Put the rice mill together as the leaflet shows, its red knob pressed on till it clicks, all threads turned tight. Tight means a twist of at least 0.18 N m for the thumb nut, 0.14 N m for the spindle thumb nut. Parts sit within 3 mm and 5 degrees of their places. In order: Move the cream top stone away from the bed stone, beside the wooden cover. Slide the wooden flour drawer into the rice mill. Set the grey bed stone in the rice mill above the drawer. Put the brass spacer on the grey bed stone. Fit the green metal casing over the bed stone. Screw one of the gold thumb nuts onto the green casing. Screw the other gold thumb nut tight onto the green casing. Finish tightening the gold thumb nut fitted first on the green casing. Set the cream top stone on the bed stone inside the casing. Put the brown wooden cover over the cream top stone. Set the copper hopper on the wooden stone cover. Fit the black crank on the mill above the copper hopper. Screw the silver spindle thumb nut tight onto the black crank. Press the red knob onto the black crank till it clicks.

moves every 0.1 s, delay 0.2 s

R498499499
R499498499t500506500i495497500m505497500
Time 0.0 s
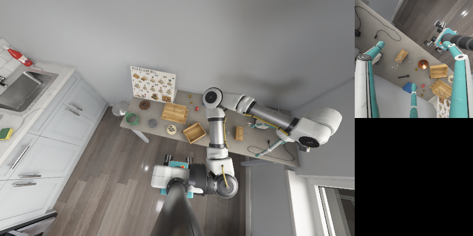C565 R619666291500600500401500511175t500404700i583548700m417548700e542623332

R499496499t500512500i490494500m510494500
R499495499t500512500i490494500m510494500
Rt500511500i491495500m509495500
Rt500511500i490495500m510495500
Rt500511500i491495500m509495500
Rt500511500i491495500m509495500
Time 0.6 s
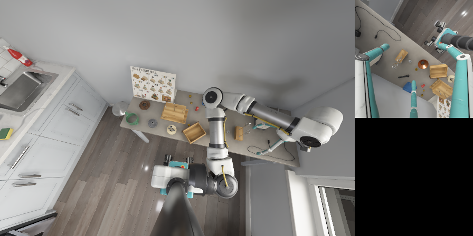C565 R619665291500600500401500511148t500420700i570540700m430540700e542623332

Rt500511500i491494500m509494500
Rt500511500i491494500m509494500
Rt500511500i490494500m510494500
R498498498t500511500i490495500m510495500
R497498498t500511500i490495500m510495500
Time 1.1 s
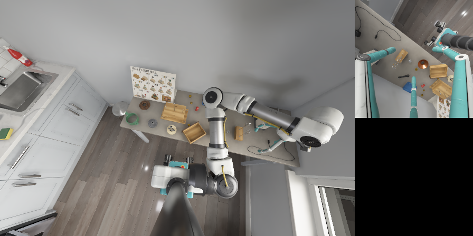C565 R619665291500600500401500511112t500439700i555531700m445531700e542623332

R497497498t500512500i490494500m510494500
R497498498t500512500i490494500m510494500
Rt500512500i490494500m510494500
Rt500512500i490494500m510494500
Rt500512500i489494500m511494500
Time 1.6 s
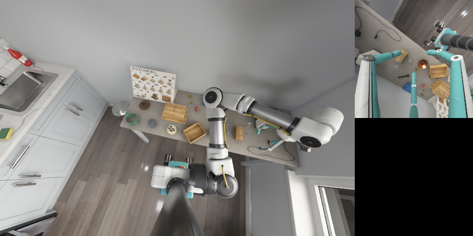C565 R619664291500600500401500511075t500458700i539522700m461522700e542623332

Rt500512500i489494500m511494500
Rt500506500i490494500m510494500
R499498499t500504500i495497500m505497500
R499492499t500505499i495497499m505497499e505498501
R498484498t500501500i499499500m501499500e507493501
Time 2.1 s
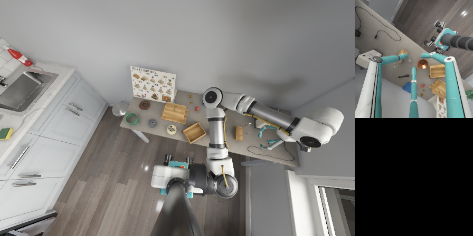C565 R619664290500600500401500511039t500474700i523513700m477513700e542623332

R498476498e507487501
R498473498e507485502
R499476499e507486502
R499484500e508493502
hold
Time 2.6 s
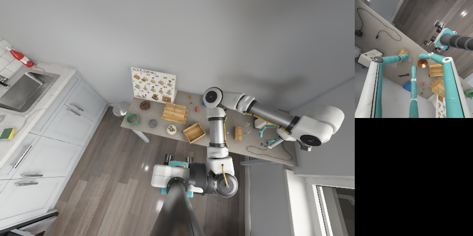C565 R619664292500600500401500511036t500476700i521512700m479512700e543624333

hold
hold
hold
hold
B501503500
B504513500
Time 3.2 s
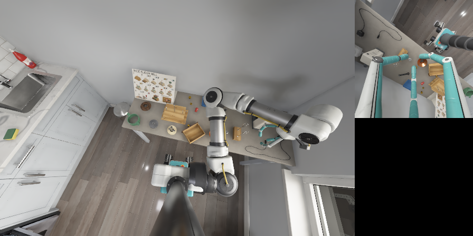C565 R619664293500600500401500511036t500476700i521512700m479512700e544627334

B509527500
B514541501
B517552501
B519558501
B519559501
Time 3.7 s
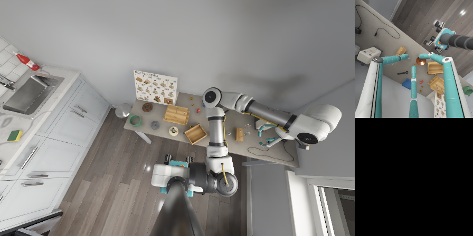C565 R615665293499600500401499511036t500476700i521512700m479512700e533627337

B519555501
B517548500
B514538500
B509526501
B504512501
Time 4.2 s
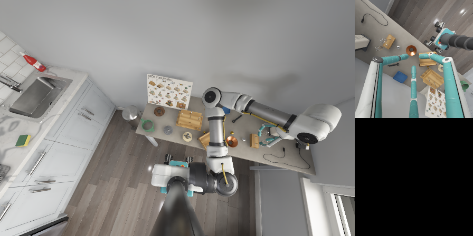C566 R620664292500600499401500511036t500476700i521512700m479512700e546627334

hold
hold
R504501498
hold
hold
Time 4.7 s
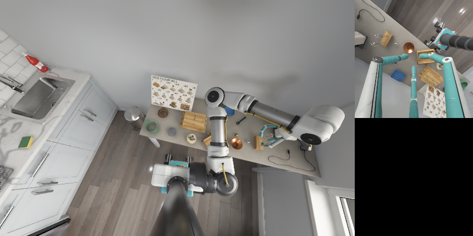C565 R621664292499600500401499511036t500476700i521512700m479512700e547626334

hold
hold
hold
hold
hold
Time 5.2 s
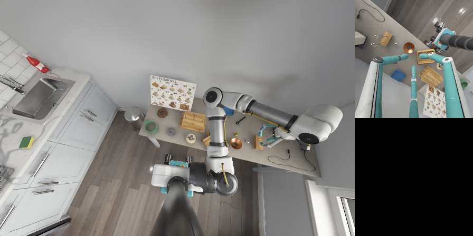C565 R619664293500600500401500511036t500476700i521512700m479512700e544627334

R499499498
R497498496498501501500
R496496490495504503500
R494493482490507505500
R492489472484511508500
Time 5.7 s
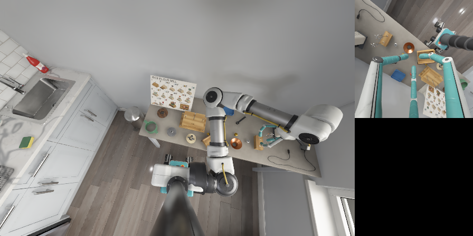C565 R619664292499600499401499511036t500476700i521512700m479512700e545627334

R489483463478515510500e519501500
R485475456472520511500e522502500
R481464450467524512500e525503500
R477452447462527512500e530503499
R473440448458530511500e531505499
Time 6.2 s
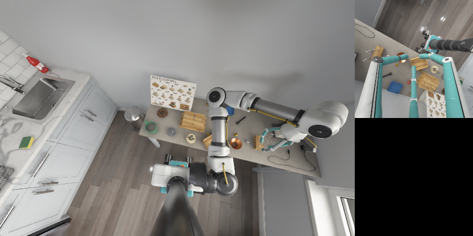C565 R615659279486596476405494530036t500476700i521512700m479512700e551627335

R470429452455532510500e533505498
R468419460453533508500e533505497
R467412470452534506500e534505496
R467409481451533504500e533507496
R468410493452531503500e531508496
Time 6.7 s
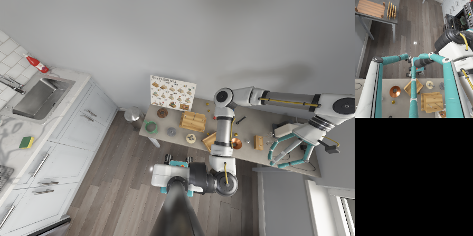C565 R603633258457568441425510565036t500476700i521512700m479512700e562628334

R470416504455528502500e528508496
R474425511460524501500e526505495
R478436515466521500500e523504495
R483449516472516500500e519504496
R487464513480512500500e515504497
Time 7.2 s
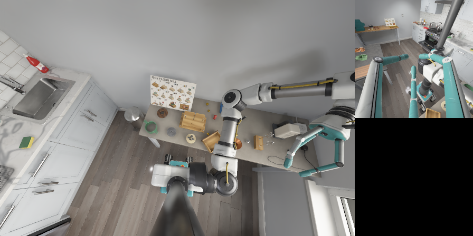C565 R591601256433532433450547572036t500476700i521512700m479512700e570629332

R492478508487507501500e510504498
R495489504
hold
hold
hold
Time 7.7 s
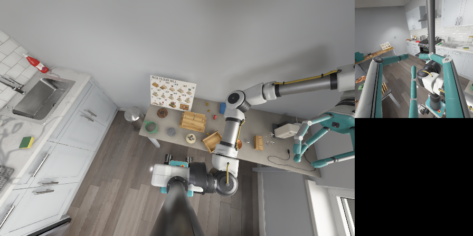C565 R586586261423514438460566564036t500476700i521512700m479512700e574630331

hold
hold
hold
R497499498
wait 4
R497499498
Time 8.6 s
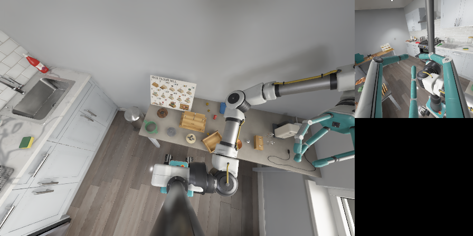C565 R586585261423513438460566564036t500476700i521512700m479512700e573630332

R496499498500501499500
R493498496499502497500
R488496495499504496500e510503498
R483494493498506494500e513504497
R478493491497507492500e516504496
R472492491496509490500e519506495
R466492491495511488500e521506494
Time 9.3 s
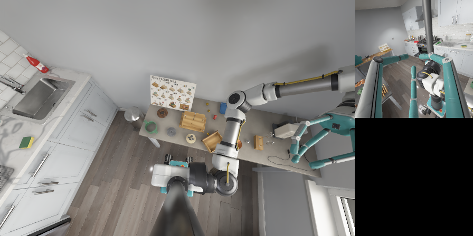C565 R582585260421516441466569564036t500476700i521512700m479512700e575630331

R460493492494512487500e523506493
R454494493493514485500e525508492
R449497496492515483500e527510491
R444501500491517481500e530510489
R440505505489517480500e530513489
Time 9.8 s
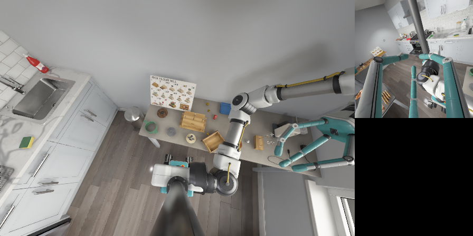C565 R566583258416528453491578562036t500476700i521512700m479512700e583632329

R437512510488518479500e532514487
R435518515487519478500e534515485
R434527521486519476500e536517483
R435535525485519476500e535517482
R438543530486518476500e536518480
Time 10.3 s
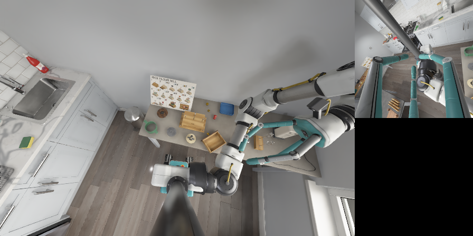C565 R543589263417546468528584547036t500476700i521512700m479512700e595636324

R441551535489516477500e534516479
R445558540496511479500e533512477
R449564545506505482500e531509477
R454567549516497485500e528503477
R462567551524489487500e525500479
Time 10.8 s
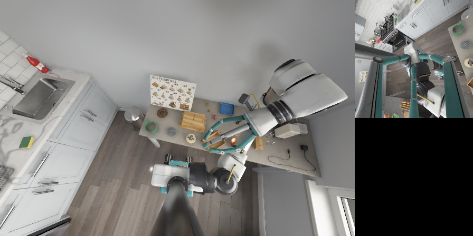C565 R523607276428565475558576529036t500476700i521512700m479512700e604640319

R470565550528483488500e521496481
R478564549530479489500e518495482
R483566548530476488500e516495484
R487571548528474486500e515494485
R491577546525474484500e511494488
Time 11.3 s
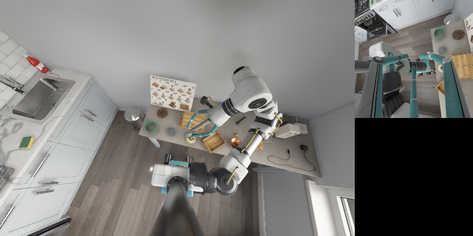C565 R511637298445583489561548563036t500476700i521512700m479512700e613638311

R495582542520476483500e509495490
R498584535516478483500e508496492
R502583528512481483500e505497495
R506581522509482484500e503497496
R510577516507484485500e503498496
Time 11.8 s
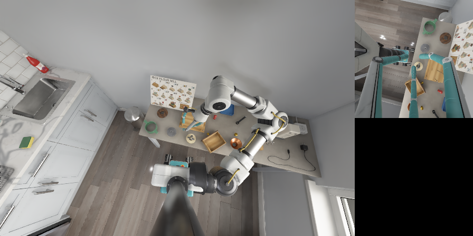C565 R511669315467594498543517589036t500476700i521512700m479512700e615636309

R514572511505484486500e503498496
R516567507504485487500e502499497
R518561503503485488500e502499497
R519555500503486489500e503498496
R519548499502487490500e504498496
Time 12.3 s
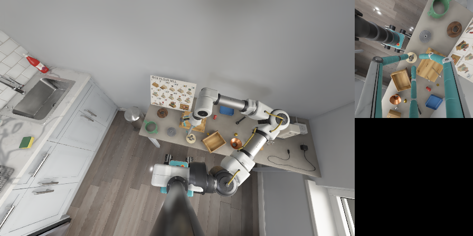C565 R517697320485599499525504597036t500476700i521512700m479512700e614635309

R518541497502488492500e502500496
R516535496501490493500e504500496
R513528496500492494500e503499497
R511522497500493495500e503500497
R508515497500495496500e504500497
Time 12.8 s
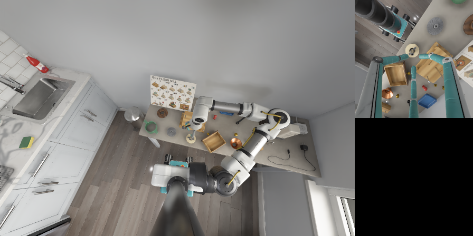C565 R525713320496600500511500599036t500476700i521512700m479512700e615634309

R505509498
R502504498
hold
hold
hold
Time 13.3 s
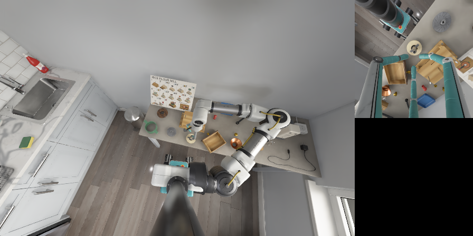C565 R528718319500600500506500600036t500476700i521512700m479512700e614633309

R498509499
R498519499
R498534499
R499542499
R499541499e501521504
R499534499
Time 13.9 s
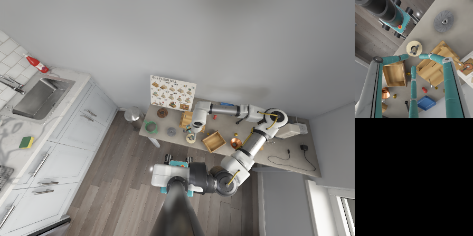C565 R528726319500600500506500600036t500476700i521512700m479512700e614638310

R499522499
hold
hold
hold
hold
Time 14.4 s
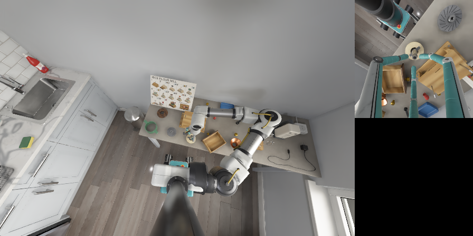C565 R528735319500600500506500600036t500476700i521512700m479512700e613642312

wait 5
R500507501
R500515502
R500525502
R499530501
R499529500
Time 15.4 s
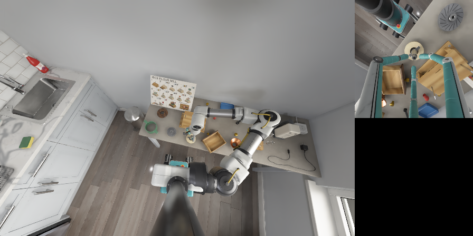C565 R528739320500600500506500600036t500476700i521512700m479512700e613645312

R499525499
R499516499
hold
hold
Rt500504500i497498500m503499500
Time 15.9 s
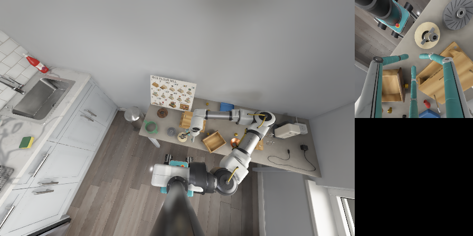C565 R528748320500600500506500600036t500476700i521512700m479512700e612650313

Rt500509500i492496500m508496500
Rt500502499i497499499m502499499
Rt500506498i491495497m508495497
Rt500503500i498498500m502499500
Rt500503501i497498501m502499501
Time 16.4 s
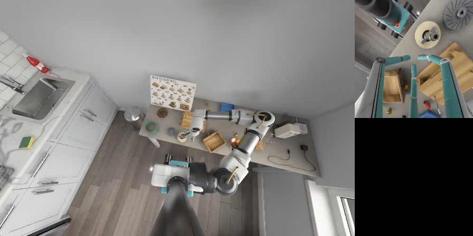C565 R528748320500600500506500600025t500481699i516509699m484509699e612650313

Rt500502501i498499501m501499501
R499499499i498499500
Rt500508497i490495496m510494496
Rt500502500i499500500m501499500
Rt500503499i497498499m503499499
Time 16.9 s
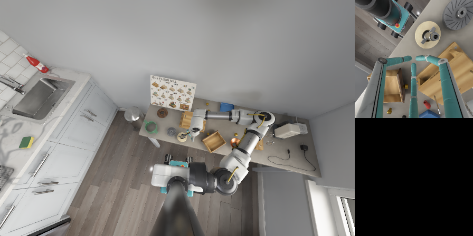C565 R528748320500600500506500600014t500486699i511506699m488507699e612650313

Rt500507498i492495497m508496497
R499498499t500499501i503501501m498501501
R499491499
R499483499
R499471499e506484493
